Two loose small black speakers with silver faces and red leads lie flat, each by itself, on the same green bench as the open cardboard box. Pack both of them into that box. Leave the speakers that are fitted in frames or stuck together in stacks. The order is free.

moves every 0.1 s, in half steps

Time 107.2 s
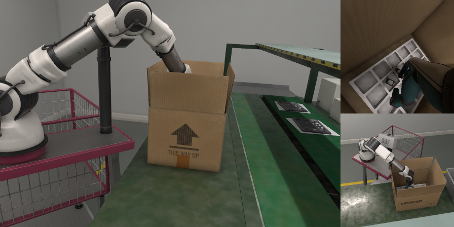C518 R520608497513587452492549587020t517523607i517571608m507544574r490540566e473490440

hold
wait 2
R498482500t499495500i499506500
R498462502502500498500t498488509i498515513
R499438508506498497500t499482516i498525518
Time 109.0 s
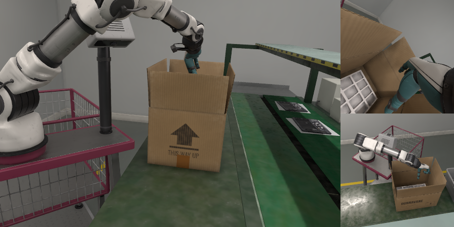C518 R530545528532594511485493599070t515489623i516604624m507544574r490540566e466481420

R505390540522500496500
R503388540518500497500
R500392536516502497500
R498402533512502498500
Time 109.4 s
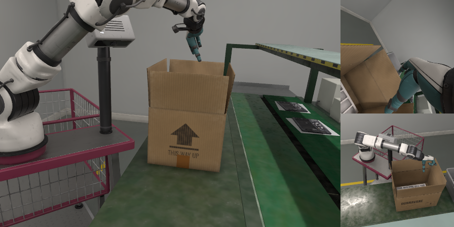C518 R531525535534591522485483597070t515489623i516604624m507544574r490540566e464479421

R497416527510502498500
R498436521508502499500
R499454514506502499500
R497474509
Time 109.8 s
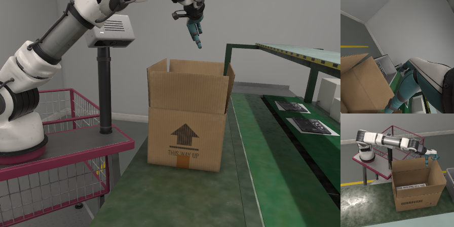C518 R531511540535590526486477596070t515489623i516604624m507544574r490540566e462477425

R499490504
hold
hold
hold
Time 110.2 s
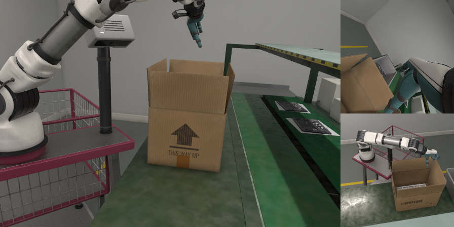C518 R531510540535590527486477596070t515489623i516604624m507544574r490540566e462476425

hold
R496498501
hold
hold
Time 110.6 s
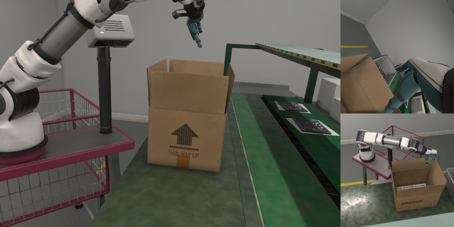C518 R531510540535590527486477596070t515489623i516604624m507544574r490540566e462476425

R496498501
hold
hold
hold
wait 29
done
